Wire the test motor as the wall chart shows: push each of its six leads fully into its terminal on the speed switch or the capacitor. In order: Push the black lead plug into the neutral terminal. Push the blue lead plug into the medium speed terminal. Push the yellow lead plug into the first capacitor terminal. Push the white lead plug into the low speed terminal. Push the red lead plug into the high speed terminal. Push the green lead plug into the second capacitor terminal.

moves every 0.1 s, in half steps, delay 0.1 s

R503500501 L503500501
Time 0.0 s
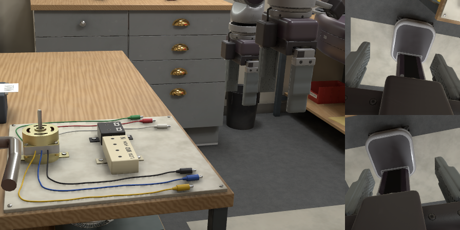C519 R542585526501600500473500596094e555459532 L544561448500600500474500597094e587447455

B503497500
B510490500
B519479500
B528469499
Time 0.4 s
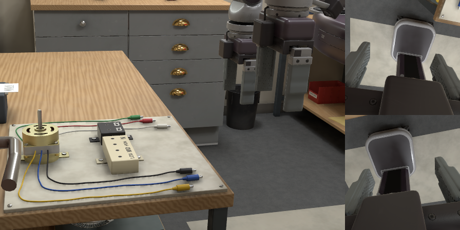C519 R538584528500600501473500596094e550459535 L541561450499600501474499597094e582447458

L495502508 B536461499
B541456499
B543454499
B543454499
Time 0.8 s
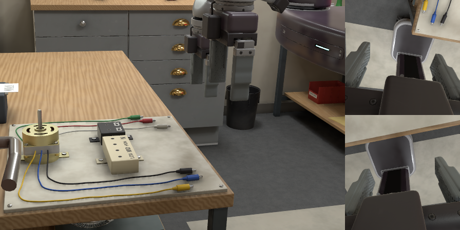C519 R516585542501600500474500596094e530459548 L519561464500600500474500597094e562447471

B540457499
B535463500
B527471500
B518480499
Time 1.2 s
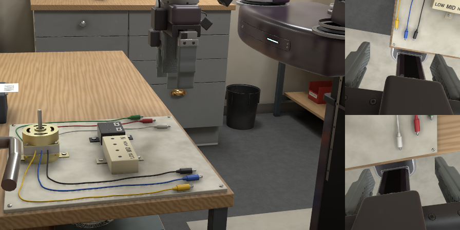C519 R498585554501600500474500597094e512459559 L500561476500600500474500597094e544446482

B509491499
hold
hold
hold
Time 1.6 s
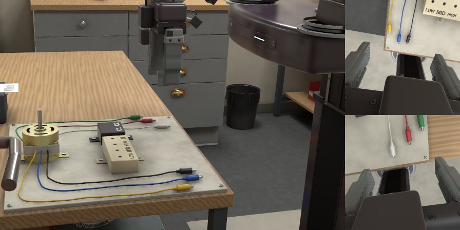C519 R496584555501600500474500597094e509459561 L499561477499600500474500597094e541446484

hold
hold
hold
hold
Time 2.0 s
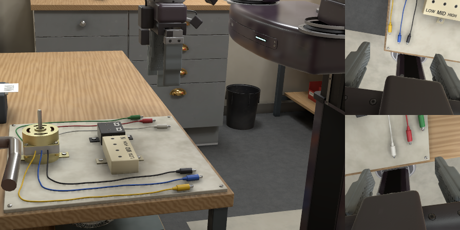C519 R496585555501600500474500597094e509459561 L498561477500600500474500597094e541447484

R494500513503500493460 L515520510501500495460
R482500529505500485460 L524542521502502485460
R473502544506500478460 L529566529506502475460
R465502551507500473464 L533578532509502472468
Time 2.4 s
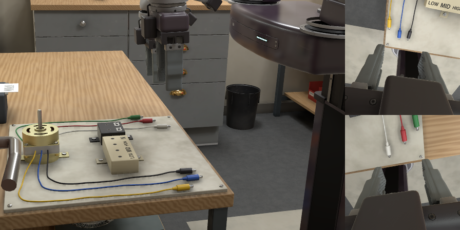C519 R493584560510599503474500597049e505460565 L502569480510600502475500597039e534452484

R464500554508500470500 L535584531508502470500
R466498553509500472500 L534584526508502470500
R474500543508500479500 L529582522509502469500
R485502530507500484500 L523580519509502469500
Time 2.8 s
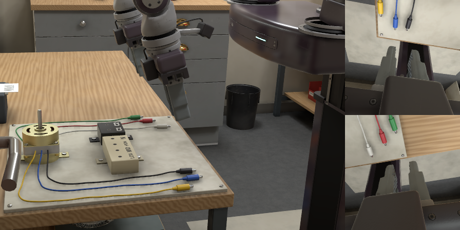C519 R485584570529595507474501597022e496465572 L508586486532594507477500597022e518467484

R495502515 L518578515508504470500
L514574508508504470500
L509558504507502477500
R503500501 L505540501505500485500
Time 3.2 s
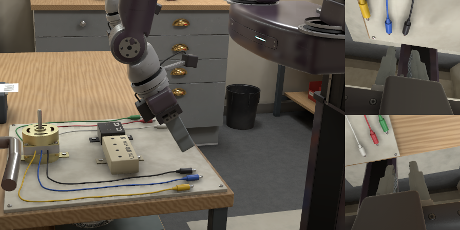C519 R484584572533594509474500597022e495467572 L510601488552585511479500598022e507487484

L503520501501500495500
hold
hold
hold
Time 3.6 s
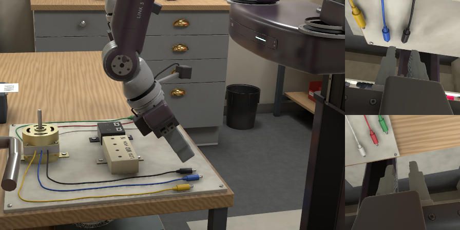C519 R484584572533594509474500597022e495467572 L510604488554583512479500598022e506491484

L503500501500500500500
hold
R504500500
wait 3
L501510502
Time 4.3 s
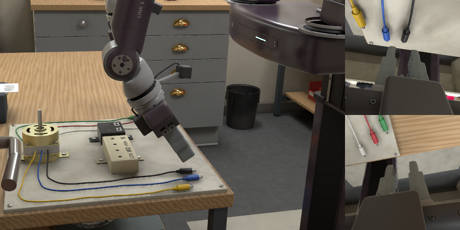C519 R484584572533594509474500597022e495466572 L511604488555583512479500598022e506491484

L501520502500502500500
L501528502
L503530501
L503528501
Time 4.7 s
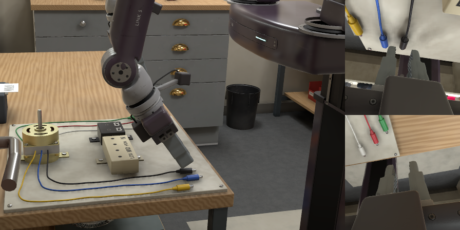C519 R484584572533594509474500597022e495466572 L510609488555583511480500598022e504496484

L503524501
L502518499
L503512501
hold
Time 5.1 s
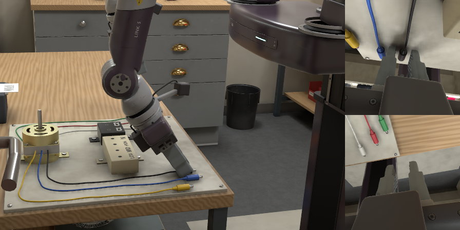C519 R484584572533594509474500597022e495466572 L510612488555583511480500598022e504499484

hold
hold
L503504501
L503502501501500502478
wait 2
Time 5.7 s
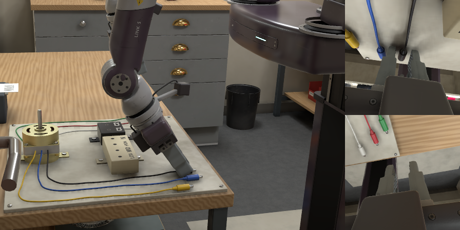C519 R484584572533594509474500597022e495467572 L510612488555583512480499598011e504499484

hold
hold
hold
L503488501498502508500
L501472502495504519500
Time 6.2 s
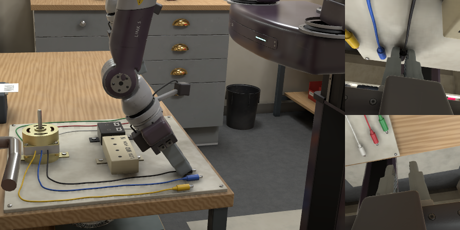C519 R484584572533594509474500597022e495466572 L510612488554583511480500598010e504497484

L495458503494506529500
L491452505493510532500
L486452508496516533500
L481454511496518533500
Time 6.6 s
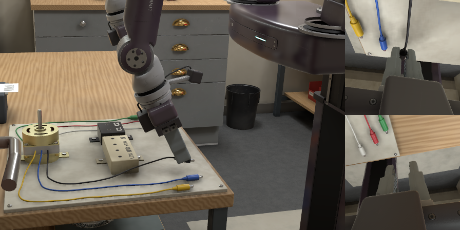C519 R484584572533594509474500597022e495466572 L508603489536593505486500599010e511481488

L477458512496518533500
L475462513498518532500
L472466516499516533500
L468468521500514535500
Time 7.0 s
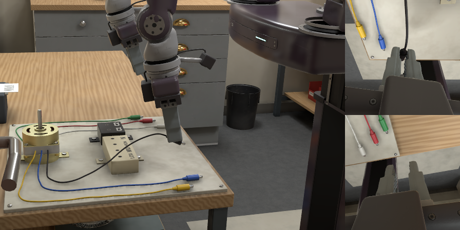C519 R484584572533594509474500597022e495467572 L503595491514599500499500600010e518469492

L465472523501512537500
L463476524504510537500
L463484527504508537500
L462488530504508537500
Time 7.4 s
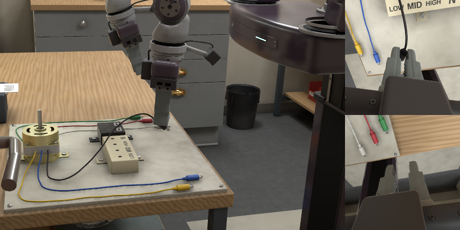C519 R484584572533594509474500597022e495467572 L495589496487599501507500600010e524464495

L460492535504508537500
L461496537505508539500
L463502536505504539500
L464508533505498539500
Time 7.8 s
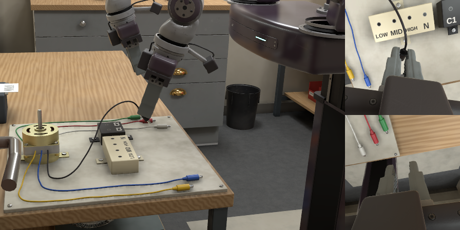C519 R484584572533594509474500597022e495467572 L487588503461592505513500599010e525467499

L466512532504492537500
L468516528504488537500
L470520525503484536500
L475524520503482536500
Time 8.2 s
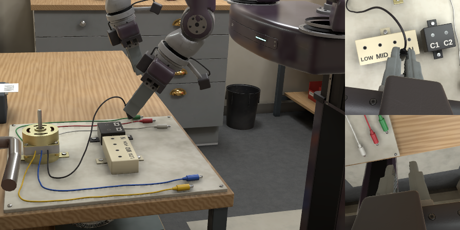C519 R484584572533594509474500597022e495466572 L479590509438579504506500600010e522477507

L475528517500484535500
L478528513498486536500
L484524507499492529500
L492518502500496519500
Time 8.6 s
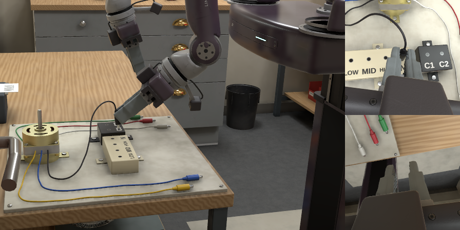C519 R484584572533594509474500597022e495466572 L473595512421561496496501600010e520492516

L498512501499498510500
L503506501500500504500
hold
hold
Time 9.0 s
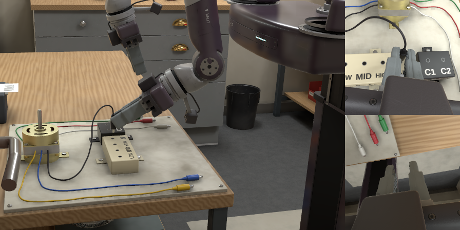C519 R484584572533594509474500597022e495466572 L472597513417556495495500600010e520496517

hold
hold
hold
L505502501
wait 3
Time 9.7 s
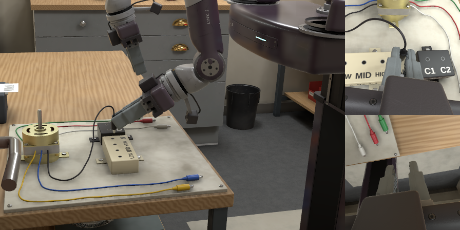C519 R484584572533594509474500597022e495467572 L473597513417556496495500600010e520496517

L500510500
L500518500
L500518500
L503514501
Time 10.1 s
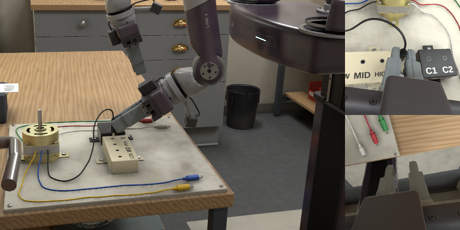C519 R484584572533594509474500597022e495467572 L472600513417556495495500600010e519498517

L503512501
L503512501
L503514501
L503516501
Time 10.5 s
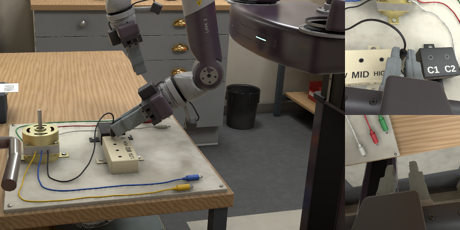C519 R484584572533594509474500597022e495467572 L472602513417555495495500600010e519501518

L504518500
L504520500
hold
L504512500
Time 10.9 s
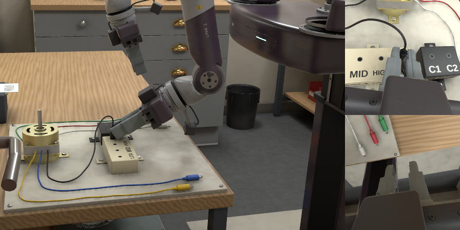C519 R484584572533594509474500597022e495467572 L472603513416554495495500600010e519503518

hold
hold
L504504500
L504498500
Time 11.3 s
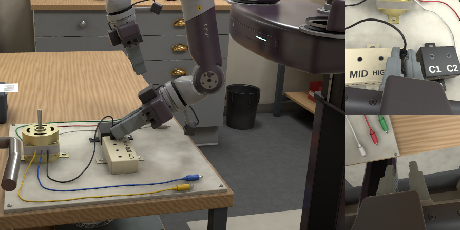C519 R484584572533594509474500597022e495467572 L472603513416555495495500600010e519502518

hold
L504496500
hold
hold
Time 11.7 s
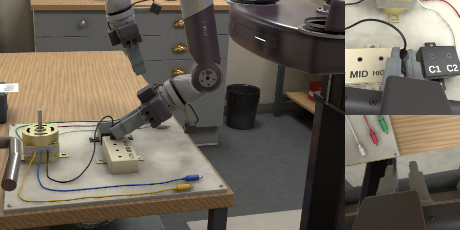C519 R484584572533594509474500597022e495466572 L472603513418556496495500600010e519501517

L504500500
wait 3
L502500499
hold
hold
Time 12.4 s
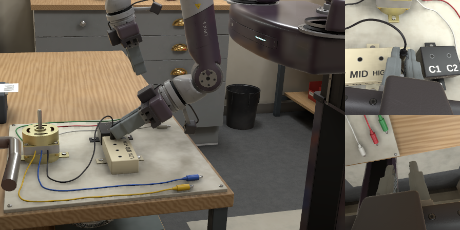C519 R484584572533594509474500597022e495466572 L472603513417556496495500600010e519502517

hold
L502500499500500500511
hold
hold
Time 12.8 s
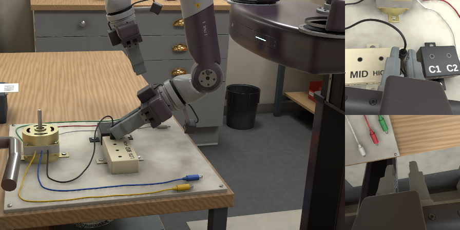C519 R484584572533594509474500597022e495467572 L472603513417556496495500600021e519501517

L503500501
hold
L512496500500500496500
L522492501501502486500
L532488502502506476500
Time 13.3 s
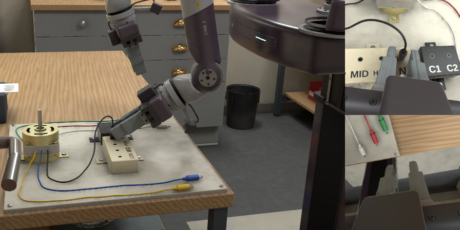C519 R484584572533594509474500597022e495467572 L473602513419558496495500600021e519498517

L538488498502510468500
L541488494501516462500
L542490492499518463500
L540490485499518463500
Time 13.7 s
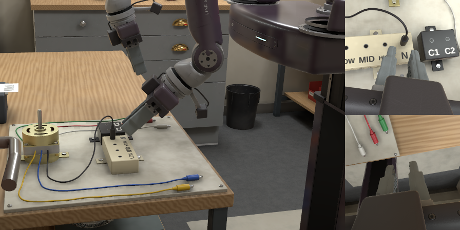C519 R484584572533594509474500597022e495467572 L480599512434575503504500600021e520486511

L540490481498518462500
L540490474495514461500
L542492468494508459500
L544494465494502459500
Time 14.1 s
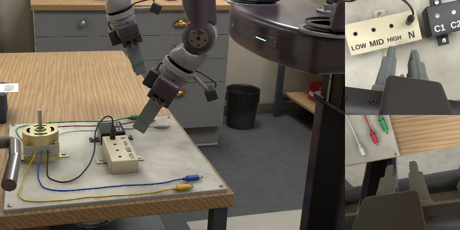C519 R484584572533594509474500597022e495467572 L488597508456590506515500599021e521475503

L545494459494494459500
L543496456495488461500
L544498453495486461500
Re493510497 L544502453497486460500e472502465
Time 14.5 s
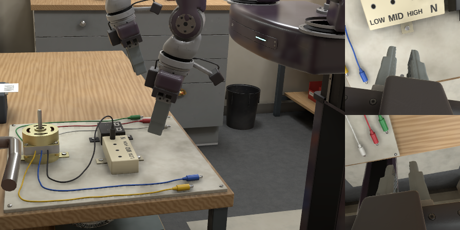C519 R484584572533594509474500597022e495467572 L497596499483598502510500599021e521471496

Re495510496 L543504456498484462500e467510464
L542508457499482463500
L541510459499480463500
L538512466500476465500
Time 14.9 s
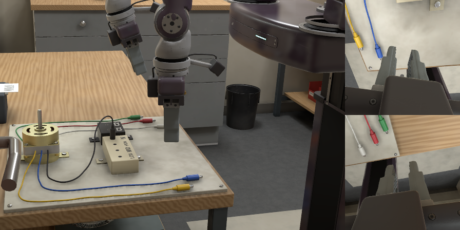C519 R484584572533594509474500597022e495467572 L505597490509600501498499600021e516472489

L532512472502474468500
L530514475503474470500
L527516479506474471500
L525520483507476468500
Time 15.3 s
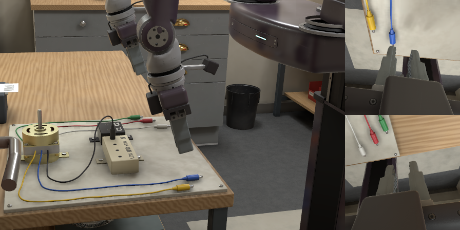C519 R484584572533594509474500597022e495467572 L511600484531595506480500598021e512479482

L520522486508478467500
L515522491509486472500
L510518497508492479500
L506512499505498488500
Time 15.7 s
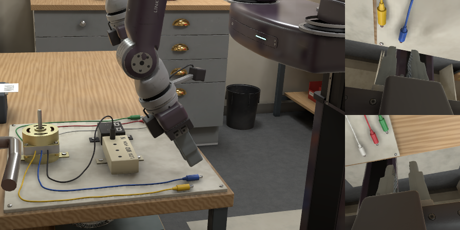C519 R484584572533594509474500597022e495467572 L514604481550585517467500595021e507489476

hold
hold
L503502501500500500500
L500512500500502500500
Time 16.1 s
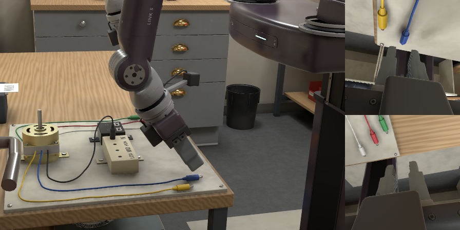C519 R484584572533594509474500597022e495467572 L514605481552583519467500594021e507491475

L496522498500504500500
L496528498500504500500
L501528497
L502522499
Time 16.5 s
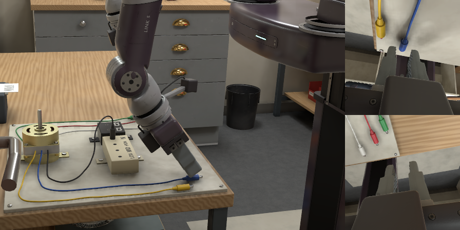C519 R484584572533594509474500597022e495467572 L513610481553583518469500595021e505496475

L503514501
hold
L503502501
hold
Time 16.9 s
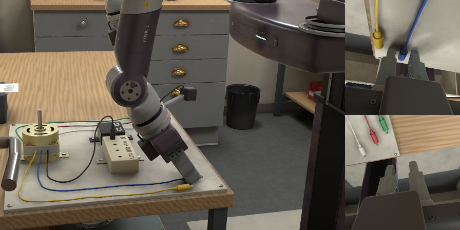C519 R484584572533594509474500597022e495467572 L513612481553583517469500595021e505498475

L503502501500502500479
hold
hold
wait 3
L503488501496500509500
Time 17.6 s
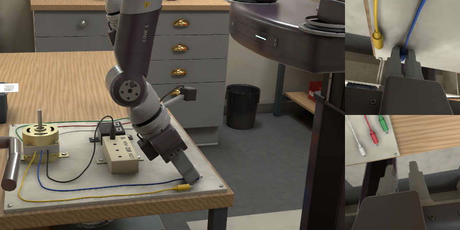C519 R484584572533594509474500597022e495467572 L513612481554583517470500595010e505498475

L501472502492502518500
L497458502492508526500
L490452503492512530500
L487454505492514533500
